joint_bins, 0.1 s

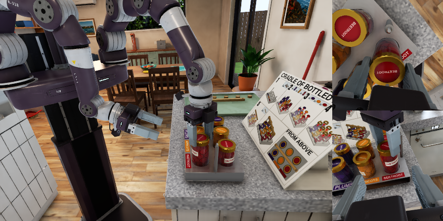R joints -37 23 78 80 0 -68 0, 423 86 177, 74 56 -38, 60 -80 0, 80. L joints -2 49 27 67 0 35 -14, 540 171 138, 3 0 -100, -28 -96 -1, 56. Torso joints 946. Base. Camera 812 -250 480, -64 64 -43, 72 69 -6

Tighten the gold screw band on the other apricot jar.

128 128 128 128 128 128 128 217 128 132 128 125 126 127 159 121 128 128 128 128
